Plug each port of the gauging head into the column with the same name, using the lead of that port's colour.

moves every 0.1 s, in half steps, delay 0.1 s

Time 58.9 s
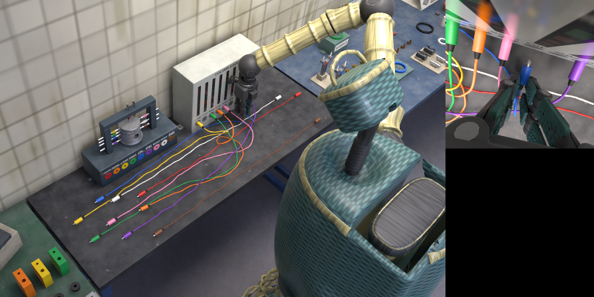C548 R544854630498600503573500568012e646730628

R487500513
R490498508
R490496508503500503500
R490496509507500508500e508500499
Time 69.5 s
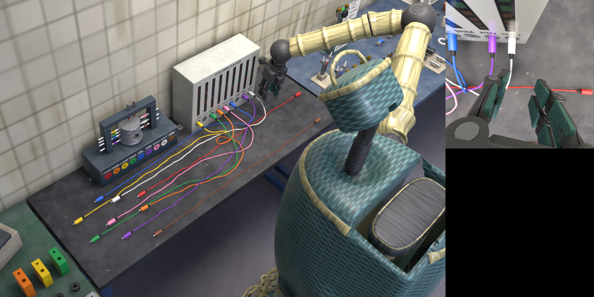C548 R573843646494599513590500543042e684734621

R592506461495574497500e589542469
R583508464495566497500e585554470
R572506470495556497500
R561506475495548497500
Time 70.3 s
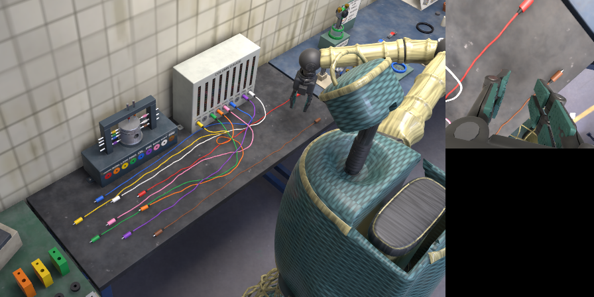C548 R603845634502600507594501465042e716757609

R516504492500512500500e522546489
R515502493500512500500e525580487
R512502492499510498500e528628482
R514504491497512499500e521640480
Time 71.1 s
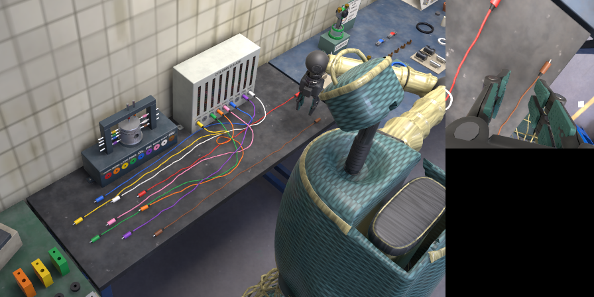C548 R610847632502600505586500449042e725797602

R546524480498534501500
R542534486498530501500e527554453
R528536491499522498500e525506473
R511528494499510498500e515488489
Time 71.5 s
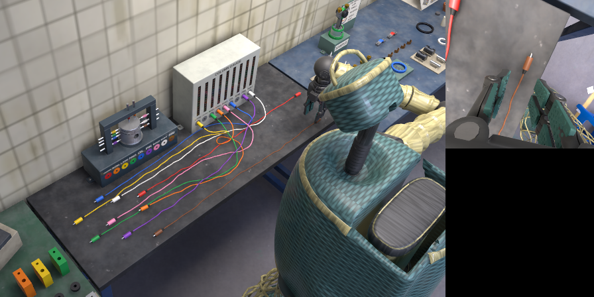C548 R619852628502600502572500431042e730815591

R501518496e508484497
R499508498e504488501
hold
hold
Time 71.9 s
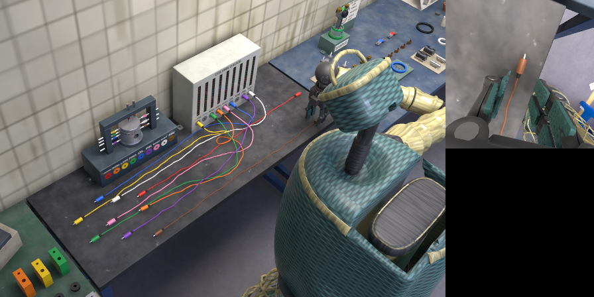C548 R620856627503600502569499427042e732812589

hold
R497518505500502500479e502480506
R497536511e507464508
R499538511e506476504
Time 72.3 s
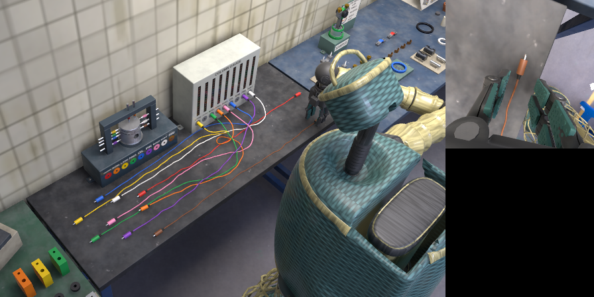C548 R620858628503600502568499427042e733810590

R501532504e504494499
R500522500503500501500e503500497
R499514498
R499508498500500500500
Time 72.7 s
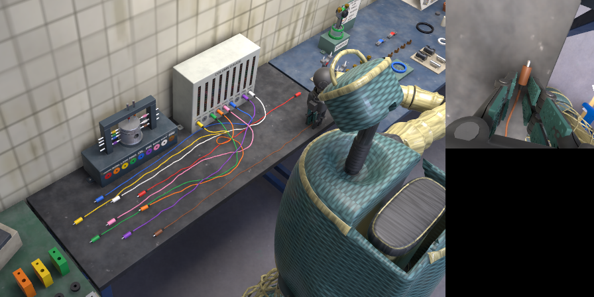C548 R620865630503600502568500427021e733807591

R499508498500500500490
R499508498499500498490
R499508498499500498490
R499508498499500498493
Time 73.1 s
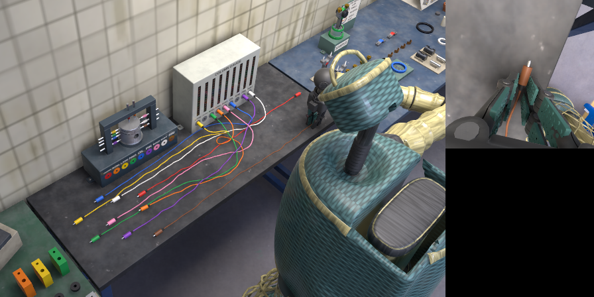C548 R620865630502600503568501427013e733807590

R499508498500500500493
R499508498500500500493
hold
hold
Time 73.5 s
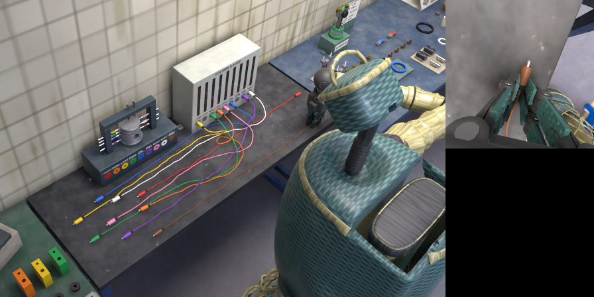C548 R620865630502600503568501427012e733807590

R493490504497498499500
R484472509497496499500
R466458520500486500500
R452456526502476499500
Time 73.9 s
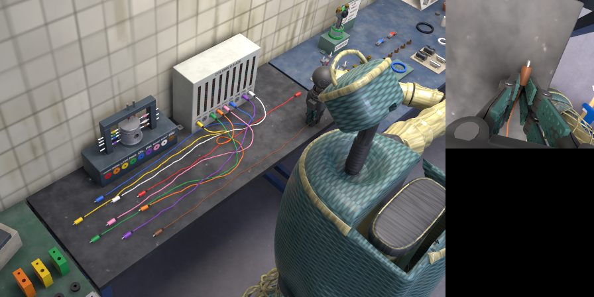C548 R619863631503600502569500428012e732803593

R447456530500472500500
R445464531501470502500
R444474529501468502500e439386550
R444478529501468502500e434396543
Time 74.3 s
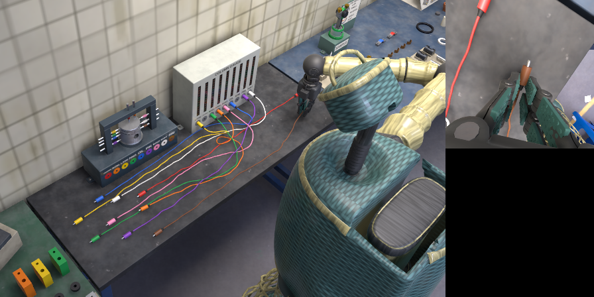C548 R608854637503600503582499443012e722777607

R442482530501466502500e430408538
R430476530501456502500e420416539
R412474527501442502500e400414542
R400478516501432502500e391424540
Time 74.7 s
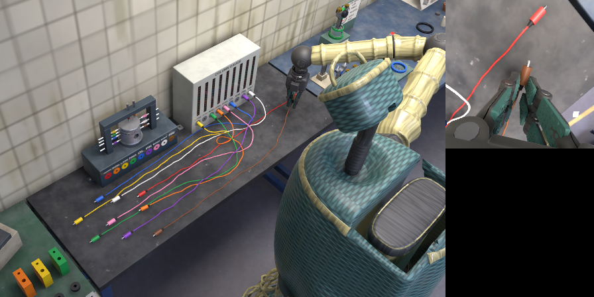C548 R595850644502600504595500468012e705755616

R396482499503426501500e397446534
R401486476503426501500e403448526
R412494456501428502500e411454519
R422500448501432502500e427472516
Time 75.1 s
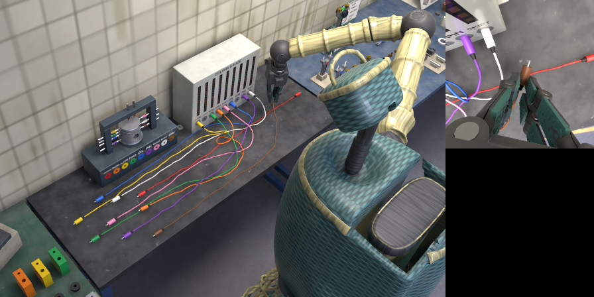C548 R575847645500600505599499515012e682740624

R429510452501440502500
R440520465501452502500
R452530482499468503500
R467534496499482503500
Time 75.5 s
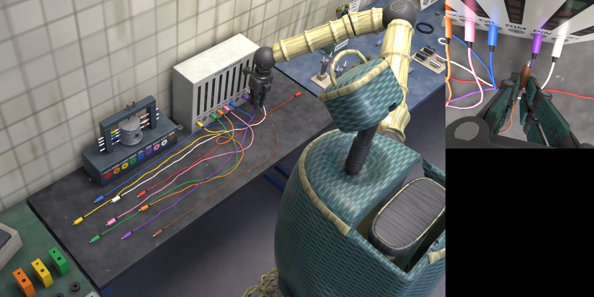C548 R557849634497600505578499562012e665735627

R484528503501492502500
R493516504
R499506503
hold
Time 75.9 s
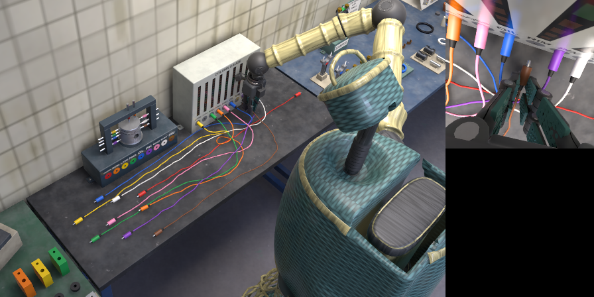C548 R552855634496600504573500569012e658736629

hold
R490498509497500499500e491506503
R481496519497498497500e478506505
R483496518e482502504
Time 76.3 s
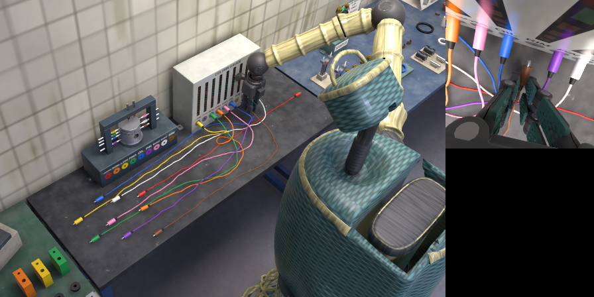C548 R551855635496600504573500568012e657737629

R487498513499500498500e486500503
R492500509
R490498509503500501500
R488498508507500508500
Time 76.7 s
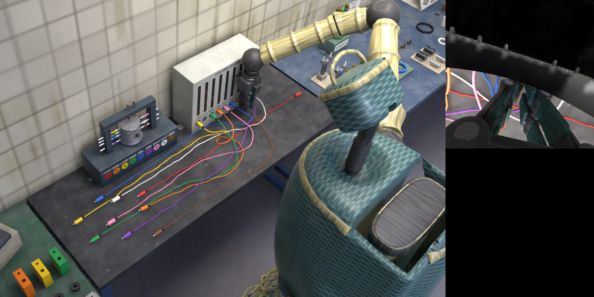C548 R548854639498600502572500569012e654737630

R489494510513500513500
R489492512515500514500
R486492515515502514500
R486492515512502511500
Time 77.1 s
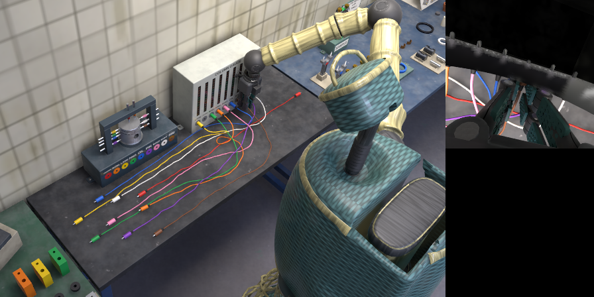C548 R547855639493599508572500569012e655737630

R487492513
R489490510506500504500
hold
hold
R496490506
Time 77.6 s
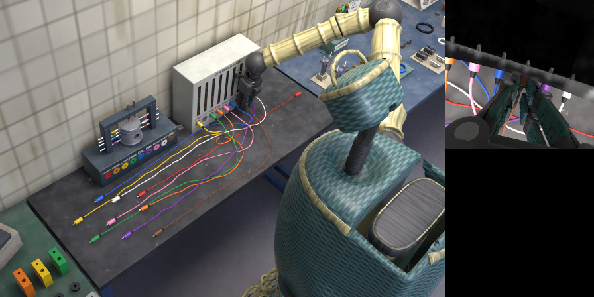C548 R546855640490599511572500569012e656737630

R498490501504500505510
R500490500
hold
R501498497503500501500
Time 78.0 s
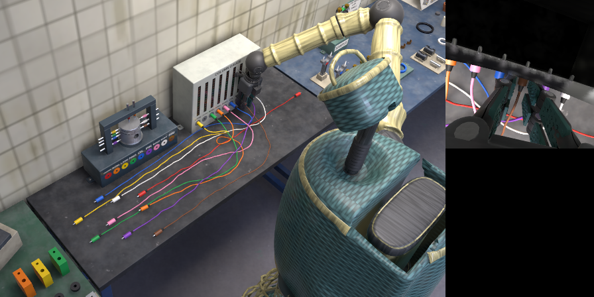C548 R546854640489599512572500569023e657736629

R499498498e504504501
R503482497e514500497
R513464496500506500520e525490492
R540452506499526498500e546484485
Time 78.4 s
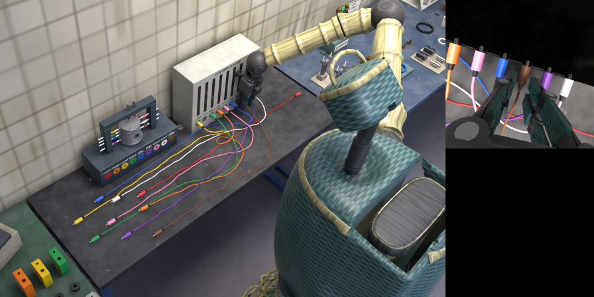C548 R547853640488599512572500569022e659736629

R565452518497548497500e566492482
R582468532495564497500e572504482
R590488542494572496500e570510483
R591502546492574496500e566520484
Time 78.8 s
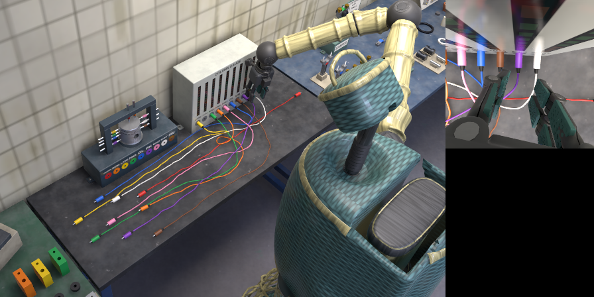C548 R559843644493599514590500543042e672735625

R590506544493574498500e566526484
R590508544493574498500e566530484
R591510546493574498500e562532484
R584514544495572497500e559534482
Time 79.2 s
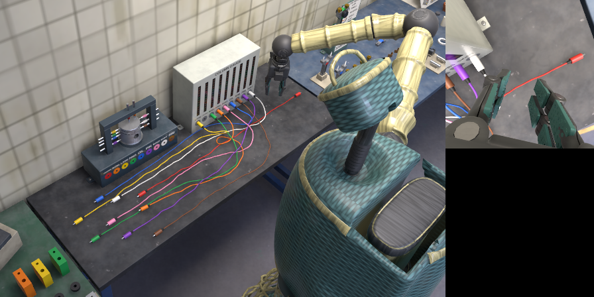C548 R579844654500600509599501488042e687741622

R576516540496566499500
R568522534496558501500
R560526529496548501500
R545532521498536501500
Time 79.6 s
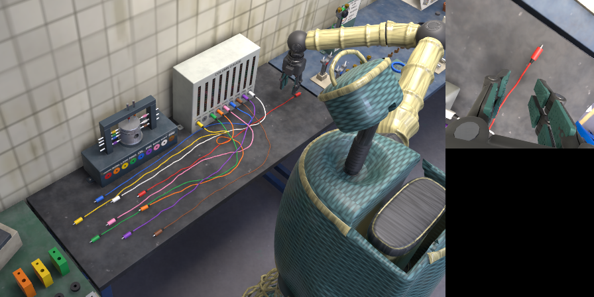C548 R596848663503600504582500442042e700749618

R528536514500524500500e512524498
R513532506499512498500e499516504
R504522501e497502503
R500510500e498496501
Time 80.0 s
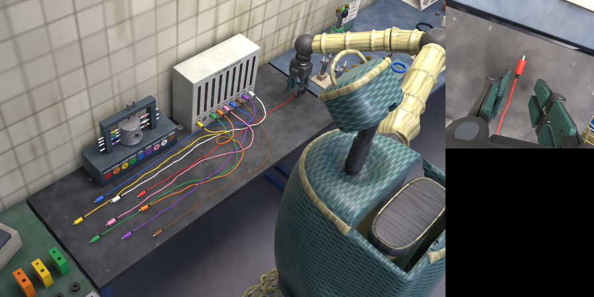C548 R604855667503600502569499427042e704754617

hold
hold
hold
hold
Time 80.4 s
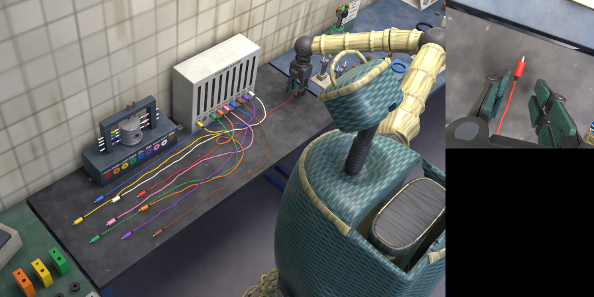C548 R604857667503600502569499427042e703754617

hold
hold
R497498499
hold
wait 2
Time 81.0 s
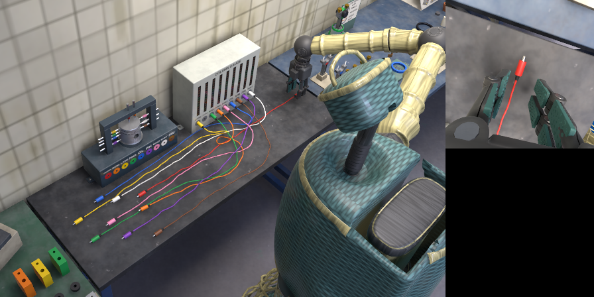C548 R604857667503600502569499427042e703754617

R495516504501504502479
R490532509501508502500
R494536508
R499532503
